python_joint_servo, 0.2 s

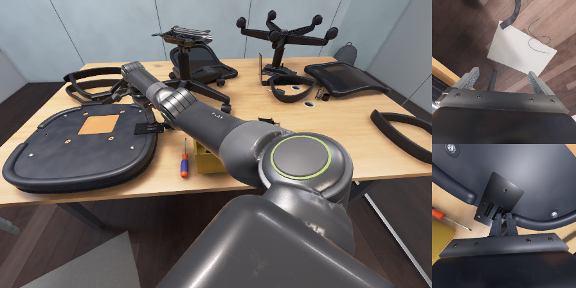R joints 71 22 22 17 -94 89, 725 -343 98, 0 0 -100, 100 -9 0, 11. L joints 49 11 69 14 -116 8, 641 234 67, 0 0 -100, 0 100 0, 110. Torso joints 625. Camera 109 -62 587, 44 -53 -73, -76 -65 0
right.servo_j([1.237, 0.389, 0.379, 0.291, -1.644, 1.547])
right.gripper.move(0.011)
left.servo_j([0.851, 0.198, 1.199, 0.239, -2.025, 0.147])
left.gripper.move(0.110)
torso.move(0.625)

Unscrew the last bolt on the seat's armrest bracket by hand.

right.servo_j([1.225, 0.390, 0.406, 0.295, -1.656, 1.037])
right.gripper.move(0.000)
left.servo_j([0.850, 0.199, 1.200, 0.239, -2.026, 0.147])
